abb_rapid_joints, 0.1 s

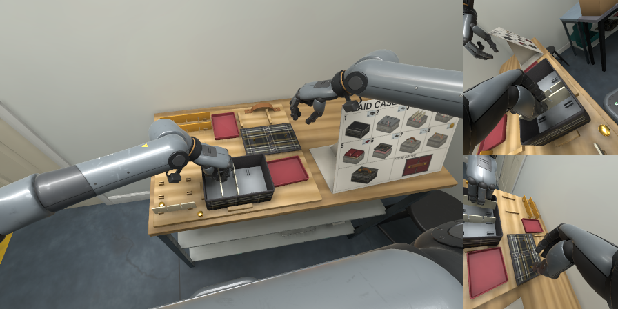R joints 28 94 -42 117 97 -37 -15, 530 -328 208, 1 0 -100, 75 66 1, 20, tips 17 28 123, 25 65 125, 6 65 125, -13 40 67. L joints 49 42 -70 110 76 -48 -23, 443 -53 102, -3 -5 -100, 4 100 -5, 0, tips 17 -39 123, 24 -53 125, 6 -54 124, -14 -43 56. Torso joints 739. Base. Head -13 55. Camera 120 -16 682, 56 -13 -82, -22 -98 0
T_ROB_R: MoveAbsJ [28.2,94.5,-42.1,116.8,97.4,-37.2,-14.5], vmax, fine, tool0;
T_ROB_R: g_MoveTo 20.3;
T_ROB_R: Set_thumb [16.8,28.3,123.5];
T_ROB_R: Set_index [25.2,65.3,125.0];
T_ROB_R: Set_middle [5.6,64.9,124.5];
T_ROB_R: Set_ring [-13.1,40.4,66.7];
T_ROB_L: MoveAbsJ [49.2,42.1,-70.3,109.8,75.8,-47.7,-23.4], vmax, fine, tool0;
T_ROB_L: g_MoveTo 0.0;
T_ROB_L: Set_thumb [16.8,-39.4,123.3];
T_ROB_L: Set_index [24.0,-53.1,124.8];
T_ROB_L: Set_middle [5.6,-53.9,124.0];
T_ROB_L: Set_ring [-13.6,-42.8,56.1];
Set_torso [738.5];
Set_base [0.0,0.0,0.0];
Set_head [-12.7,55.0];

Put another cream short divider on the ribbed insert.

T_ROB_R: MoveAbsJ [28.2,94.5,-42.0,116.8,97.5,-37.2,-14.6], vmax, fine, tool0;
T_ROB_R: g_MoveTo 20.8;
T_ROB_R: Set_thumb [16.7,28.3,123.5];
T_ROB_R: Set_index [25.5,65.6,125.0];
T_ROB_R: Set_middle [5.6,65.5,124.6];
T_ROB_R: Set_ring [-13.2,40.4,66.8];
T_ROB_L: MoveAbsJ [48.1,41.0,-71.4,107.8,74.8,-46.4,-24.7], vmax, fine, tool0;
T_ROB_L: Set_thumb [19.7,-58.0,115.8];
T_ROB_L: Set_index [23.1,-41.5,119.8];
T_ROB_L: Set_middle [5.6,-46.1,120.1];
T_ROB_L: Set_ring [-13.4,-42.4,56.5];
